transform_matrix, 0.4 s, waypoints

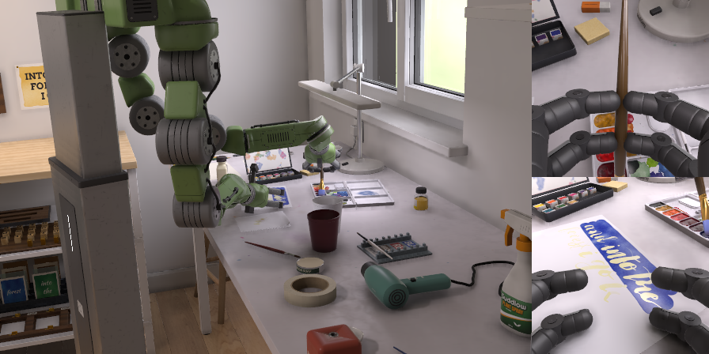R 454 139 21, 77 52 -36, 55 -83 0, 46, tips 18 -31 131, 18 31 131, -18 31 131, -18 -31 131. L 664 154 81, 48 62 -62, 79 -61 0, 1, tips 19 9 130, 18 -8 131, -18 -9 130, -18 10 130. Base. Camera -527 -1574 649, 48 84 -27, 86 -51 -5
right matrix: 0.303 0.555 0.775 0.454 0.203 -0.832 0.516 0.139 0.931 0.001 -0.365 0.021; gripper: 0.046; thumb: 0.018 -0.031 0.131; index: 0.018 0.031 0.131; middle: -0.018 0.031 0.131; ring: -0.018 -0.031 0.131
left matrix: 0.378 0.789 0.483 0.664 0.486 -0.614 0.622 0.154 0.788 0.000 -0.616 0.081; gripper: 0.001; thumb: 0.019 0.009 0.130; index: 0.018 -0.008 0.131; middle: -0.018 -0.009 0.130; ring: -0.018 0.010 0.130
base: 0.000 0.000 0.000

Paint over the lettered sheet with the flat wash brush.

right matrix: 0.306 0.543 0.782 0.453 0.202 -0.839 0.504 0.136 0.930 0.004 -0.367 0.006; thumb: 0.018 -0.031 0.130; index: 0.018 0.031 0.130; middle: -0.018 0.039 0.133; ring: -0.018 -0.045 0.135
left matrix: 0.377 0.790 0.484 0.659 0.485 -0.613 0.623 0.157 0.789 0.000 -0.614 0.080; gripper: 0.000; thumb: 0.019 -0.009 0.117; index: 0.018 0.020 0.109; middle: -0.018 0.020 0.104; ring: -0.018 -0.020 0.106
